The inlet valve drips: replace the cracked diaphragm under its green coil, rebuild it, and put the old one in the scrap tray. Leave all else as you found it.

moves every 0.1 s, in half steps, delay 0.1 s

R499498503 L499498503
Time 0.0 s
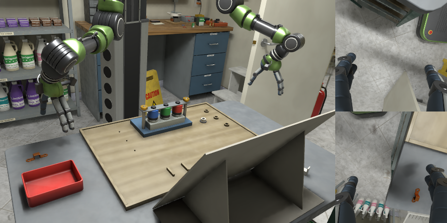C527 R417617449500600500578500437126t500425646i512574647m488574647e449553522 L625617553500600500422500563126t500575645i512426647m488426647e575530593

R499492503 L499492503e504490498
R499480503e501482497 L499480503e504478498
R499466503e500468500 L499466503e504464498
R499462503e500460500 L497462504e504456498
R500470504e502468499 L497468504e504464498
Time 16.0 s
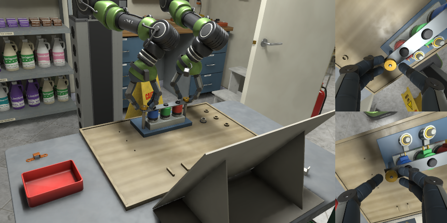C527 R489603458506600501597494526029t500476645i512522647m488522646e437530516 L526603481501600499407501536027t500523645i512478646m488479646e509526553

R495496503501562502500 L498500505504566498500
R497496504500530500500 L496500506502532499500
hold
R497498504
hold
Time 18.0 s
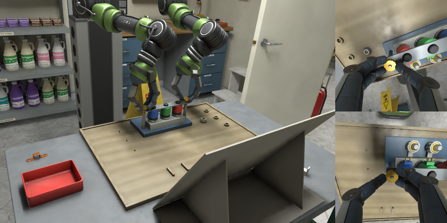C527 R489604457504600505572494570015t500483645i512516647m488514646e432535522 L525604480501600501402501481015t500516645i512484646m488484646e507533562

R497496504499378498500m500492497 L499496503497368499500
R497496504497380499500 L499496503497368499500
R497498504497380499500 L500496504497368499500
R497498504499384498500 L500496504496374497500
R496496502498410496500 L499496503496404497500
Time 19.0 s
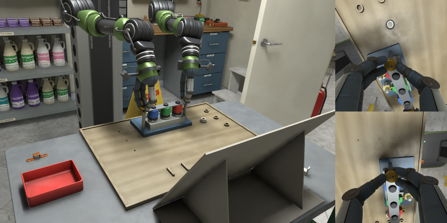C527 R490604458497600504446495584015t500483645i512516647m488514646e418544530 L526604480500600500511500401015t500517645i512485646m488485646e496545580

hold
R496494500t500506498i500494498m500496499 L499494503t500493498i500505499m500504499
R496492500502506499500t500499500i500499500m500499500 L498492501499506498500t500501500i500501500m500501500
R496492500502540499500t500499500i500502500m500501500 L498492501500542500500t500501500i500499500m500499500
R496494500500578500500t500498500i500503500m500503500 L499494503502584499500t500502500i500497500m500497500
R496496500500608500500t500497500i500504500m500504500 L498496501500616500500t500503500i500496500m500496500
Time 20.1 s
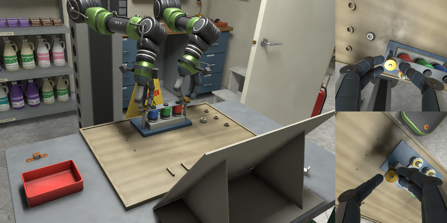C527 R489603458503600506536494593029t500476645i512522647m488522647e427539526 L526603480502600500421501439028t500524645i512479646m488479646e504539570

R497496504501624502500 L497496504501634502500
R496496505501622502500 L497496504503632501500
R496496505501622502500 L497496504503632501500
R497496504501618502500 L496498506504630500500
R496496502501594502500 L496498506504602500500
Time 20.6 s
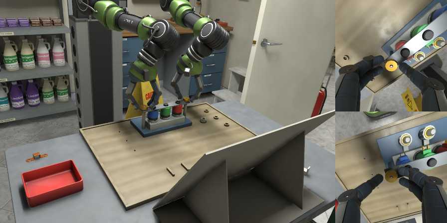C527 R489603458506600502594494534029t500476645i512522647m488522647e437530517 L526603480501600499403502526029t500524646i512478647m488478647e510526553

R496498502501562502500 L496500506503566501500
R497498504500530500500 L498498505502532499500
L498498505
hold
hold
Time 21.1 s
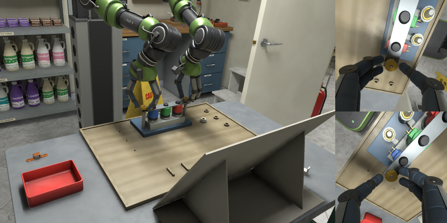C527 R489603458505600499598495480029t500476645i512522647m488522647e440525511 L526604480500600500435500576029t500524646i512478647m488478647e509518544

hold
R496500502500496500500t500503500i500496500m500497500 L497496504500496500500t500496500i500503500m500503500
R496502502500494500500t500505500i500494500m500495500 L497496504500492500500t500495500i500505500m500505500
R497502504500494500500t500505500 Lt500494500
Rt500505500i500494500m500495500 Lt500494500i500505500m500505500
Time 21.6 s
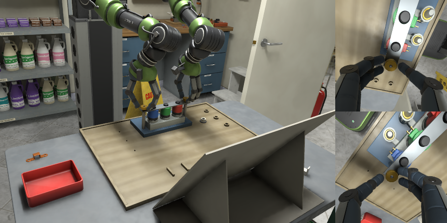C527 R488603458505600499598495481024t500478645i512520647m488520647e440525511 L526603480501600500434500575024t500521646i512480647m488480647e509518544

R497498504t500505500i500499500m500495500 L498498505t500499500i500505500m500505500
R496498502500492500500t500500499m500495500 L498498505498492501500i500505500m500505500
R498498501500458500500t500503498i500496498m500498499 L497498504498456501500t500496498i500501499m500502499
R498498501500420500500t500508497i500491497m500495498 L497498504500412500500t500489497i500504498m500505498
R499498503500392500500t500511496i500489496m500494497 L497498504500382500500t500485494i500508496m500509496
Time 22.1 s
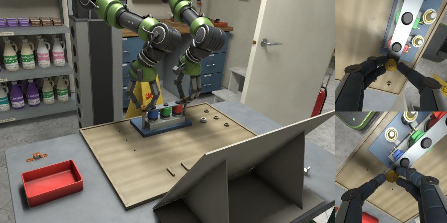C527 R488604458505600500599495490018t500481645i512518647m488516647e440526512 L526603480500600500427501568018t500519646i512485647m488484647e510520546

R499496503500382500500 L497498504498372501500t500484494i500509497m500510496
R499496503500380500500t500511496i500489496m500493497 L499498503498368501500m500511496
R499496503497378499500t500513495i500488496m500492497 L498496501498368501500
R499496503497378499500 L498496501498368501500
R499496503497378499500 L499498503498368501500
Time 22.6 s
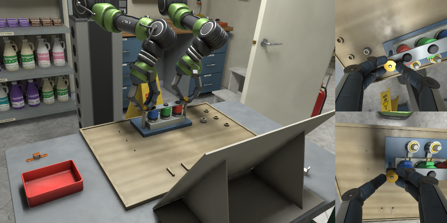C527 R489604457504600505572494570015t500483645i512516647m488515646e432535522 L525604480501600501402501480015t500517645i512485646m488484646e507534562

R499496503499378498500 L499498503497368499500
R499498503499378498500 L499498503497368499500
R497498504499378498500 L499498503497368499500
R497496504498384496500 L499498503497374499500
R496496502498412496500 L499498503496404497500
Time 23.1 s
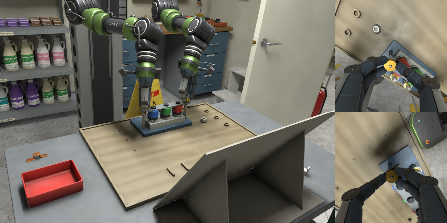C527 R489604458498600507486493599015t500483645i512515647m488514646e422542528 L526603480500600501465501406015t500517645i512485646m488484646e500543577

R496496502498442496500 L499498503496438497500
R496496502499472498500
L499498503499488498500
hold
hold
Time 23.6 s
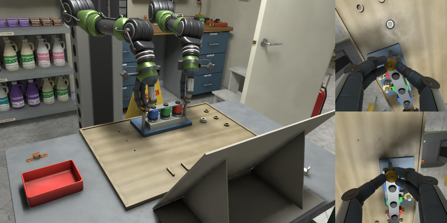C527 R489604458497600504446495584015t500483645i512515647m488514646e418544530 L526603480499600499511500401015t500517645i512485646m488484646e496545580

hold
R496494502t500510497i500491497m500494498 L499494503t500489496i500507497m500508497
R496492502500506500500t500503499i500497499m500498499 L497492504502508499500t500496499i500503499m500503499
R496492500500540500500t500499500i500501500m500501500 L497492504502544499500t500501500i500499500m500499500
R496494500500578500500t500498500i500502500m500502500 L497494504500584500500t500502500i500498500m500498500
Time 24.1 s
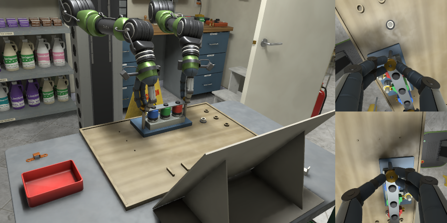C527 R489603458497600505447495585016t500482645i512516647m488515646e418544530 L526603480500600500508500400016t500518646i512485646m488484646e496545580

R496494500500608500500t500498500i500504500m500503500 L496496502500616500500t500502499i500496500m500496500
R496496502500620500500t500497500i500505500m500503500 L496498502498628501500t500503499i500496500m500495500
R498498501500622500500m500503500 L498498501498632501500t500504499i500495500m500495500
R500498500498622501500 L500498500499634503500t500503500
R500498500499622503500i500502500m500503500 L498498501501634502500
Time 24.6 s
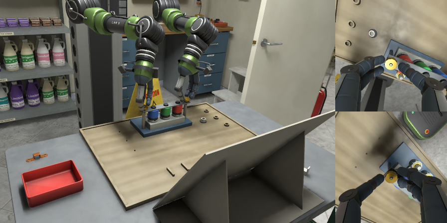C527 R488603458502600506527494596025t500478645i512521647m488519646e424541527 L525603481501600500428501431027t500523645i512479646m488479646e502541573

R498498501499624503500t500499500 L498496501501634502500
R497496504501624502500 L497496504501634502500
R496496505501622502500m500501500 L497496504503634501500
R496496505501622502500 L496496505503632501500
R497498504501618502500 L496496505503628501500
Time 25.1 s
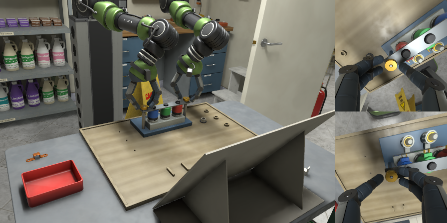C527 R489603458505600502594494534028t500477645i512522647m488522646e435532519 L526603480501600499403501526029t500524645i512478646m488477646e509529556

R496496502501594502500 L496498506503600501500
R496496502501562502500 L498500505502566499500
R497496504500530500500 L498500505502534499500
hold
hold
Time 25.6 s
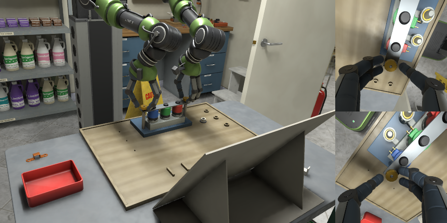C527 R489603458505600499598495481028t500477645i512522647m488522646e440525511 L526604480500600500434500575029t500524645i512478646m488477646e510518545

hold
hold
R498502501500496500500t500503500i500496500m500497500 L497496504500496500500t500498500i500503500m500503500
R496504502500494500500t500505500i500494500m500496500 L497496504499492498500t500496500i500504500m500505500
R496502502500494500500m500496500 Li500504500
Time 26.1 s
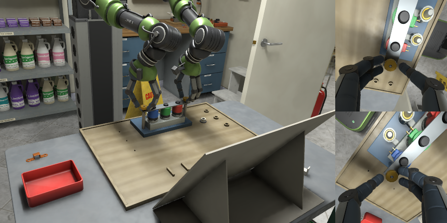C527 R488603458505600499598495481026t500478645i512521647m488521646e440525511 L526603481500600500434500575027t500523645i512479646m488479646e510517544

Rt500505500i500494499m500496500 Lt500496500i500504500m500505500
R499498503t500505500i500499499m500496500 Lt500496500i500504500m500505500
R499498503500492500500t500499500m500496500 L497498504500492500500t500496500i500504500m500505500
R498498501499458498500t500501499i500498499m500499500 L497498504500454500500t500501500i500502500m500499500
R498498501499420498500t500508497i500492498m500496498 L497498504498412501500t500494498i500504499m500505498
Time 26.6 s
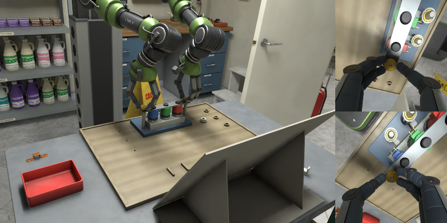C527 R489603458505600500599495486019t500481646i512518647m488516647e440525511 L526603481501600500430500572018t500519646i512484647m488483647e509519545

R499500503499392498500t500516494i500488497m500492497 L497498504498382501500t500487495i500509497m500511496
R499498503500382500500t500518493i500485495m500489496 L497498504498372501500t500482492i500512495m500515494
R499496503498380501500t500518492m500489496 L499496503498368501500
R499498503498380501500i500485494 L499496503498368501500t500484493i500513495m500515494
R499498503497378499500 L499496503498368501500
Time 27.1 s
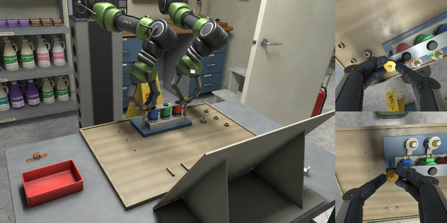C527 R489604457504600504578494563014t500484645i512516647m488514646e434533520 L525604480501600500400501490014t500516644i512485646m488484646e508531559

R498496505497378499500t500516493 L499496503498368501500i500512495
R498496505497378499500 L497496504496368502500
R498498505499380498500 L498496505496366500500
R497498504499380498500 L498496505497366499500
R497496504499384498500 L497496504497374499500
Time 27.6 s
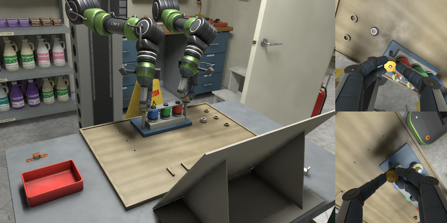C527 R489604457500600506505494600014t500484645i512516646m488514646e424541528 L526604480500600501447501415014t500517644i512486646m488485646e501542575

R497496504498410496500 L496496502497404499500
R496496502498442496500 L496496502496438497500
R496498502499472498500
L496496502499488498500
hold
